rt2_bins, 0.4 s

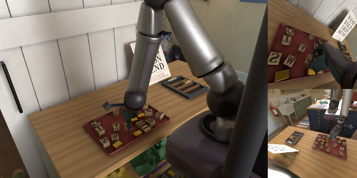R 427 97 55, 0 0 -100, 90 -44 1, 18, tips 15 24 124, 15 70 125, 7 44 69, -10 40 61, -21 40 55. Base. Camera -162 501 636, 70 -52 -49, -62 -79 -3

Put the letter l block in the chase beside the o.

0 128 128 129 128 128 128 248 128 128 128 128 128 128 128 128 125 128 129 126 127 129 126 128 128 128
